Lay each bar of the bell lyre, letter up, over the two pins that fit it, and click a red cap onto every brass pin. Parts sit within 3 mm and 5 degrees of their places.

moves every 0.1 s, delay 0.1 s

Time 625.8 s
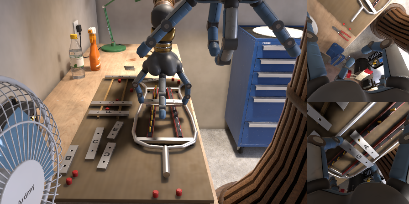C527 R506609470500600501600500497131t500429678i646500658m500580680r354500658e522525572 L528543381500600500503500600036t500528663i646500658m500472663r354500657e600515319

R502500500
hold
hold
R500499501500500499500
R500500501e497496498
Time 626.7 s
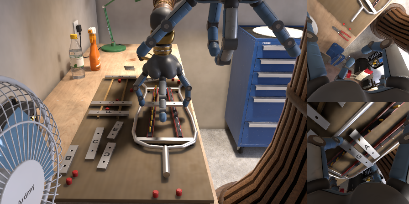C527 R506611470501600501600499497131t500430678i646500658m500580680r354500658e522525572 L528543381500600500503500600036t500528663i646500658m500472663r354500657e600515319

R501506501
R501506501
R501505501
R501504501
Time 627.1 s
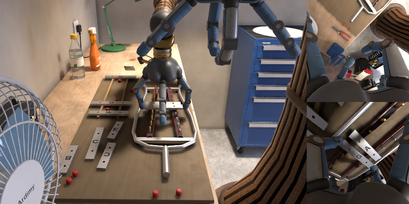C527 R506614470501600501600499497131t500430678i646500658m500580680r354500658e523527571 L528543381500600500503500600036t500528663i646500658m500472663r354500657e600515319

R501503501
R501502501
hold
hold
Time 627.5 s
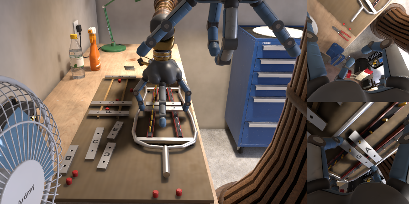C527 R506615470501600501600499497131t500430678i646500658m500580680r354500658e523527571 L528543381500600500503500600036t500528663i646500658m500472663r354500657e600515319

Rt500496501m500481500
Rt500499500m500494500
Rm500501500
Rt500502499m500503500
Rt500500499m500503500
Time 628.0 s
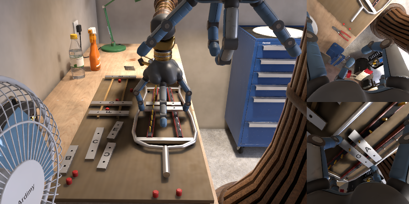C527 R506615470501600501600499497135t500427678i646500658m500581680r354500658e523527571 L528543381500600500503500600036t500528663i646500658m500472663r354500657e600515319

Rt500498500m500502500
Rt500493500m500506500
Rt500487501m500509499
Rm500507499
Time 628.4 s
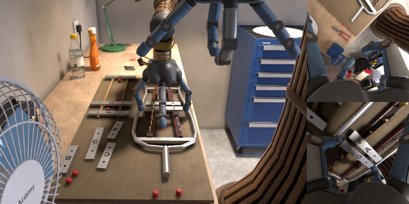C527 R506615470501600501600499497144t500422678i646500658m500587681r354500658e523527571 L528543381500600500503500600036t500528663i646500658m500472663r354500657e600515319

Rm500503499
Rm500499499
Rm500497499
Rm500496499
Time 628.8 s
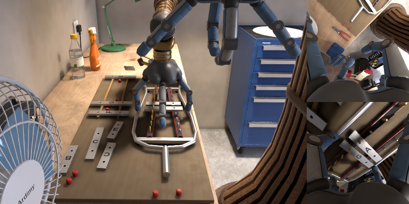C527 R506615470501600501600499497156t500414679i646500658m500590679r354500658e523527571 L528543381500600500503500600036t500528663i646500658m500472663r354500657e600515319

R501498501m500497500
R501496501
R501492501
R500488502
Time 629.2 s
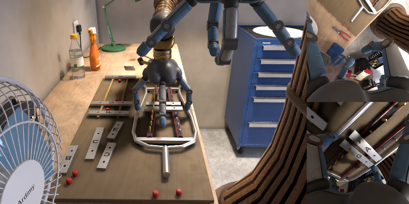C527 R506614470501600500600499497153t500414679i646500658m500587679r354500658e523526571 L528543381500600500503500600036t500528663i646500658m500472663r354500657e600515319

R494485501
R485483500
R473485500
R462489501500500501500
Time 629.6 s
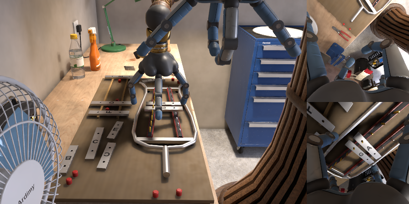C527 R499607470501600501600499497153t500414679i646500658m500586679r354500658e521523571 L528543381500600500503500600036t500528663i646500658m500472663r354500657e600515319

R456492501e490486489
R453494500e490486486
R452496500e492489484
R454498501499500501500e493492483
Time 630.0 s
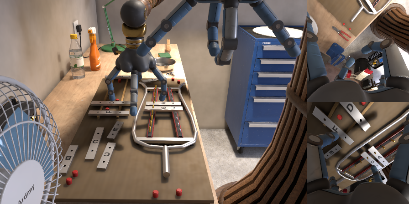C527 R479605470501600501600499497153t500414679i646500658m500586679r354500658e517517565 L528543381500600500503500600036t500528663i646500658m500472663r354500657e600515319

R459500501
R464502500
R471503501500500502500
R477504501
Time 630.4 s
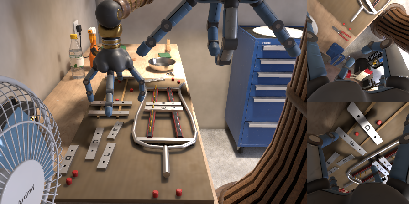C527 R462606470501600500600499497153t500414679i646500658m500586679r354500658e514515558 L528543381500600500503500600036t500528663i646500658m500472663r354500657e600515319

R485505501
R493505501
R498503501
hold
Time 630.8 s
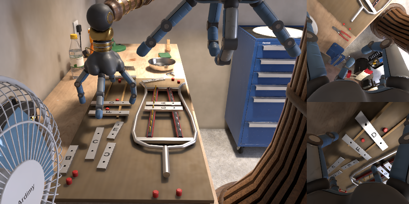C527 R457608470500600500600500497153t500414679i646500658m500586679r354500658e514515555 L528543381500600500503500600036t500528663i646500658m500472663r354500657e600515319

hold
hold
R501504502
R501510502
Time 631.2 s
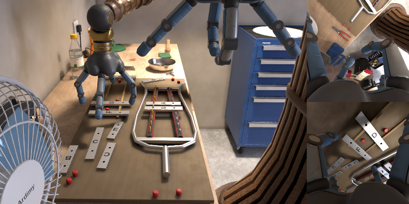C527 R457609470500600500600500497153t500414679i646500658m500586679r354500658e514516555 L528543381500600500503500600036t500528663i646500658m500472663r354500657e600515319

R501515501
R501517500e502506492
R502517501e502505493
R502513501
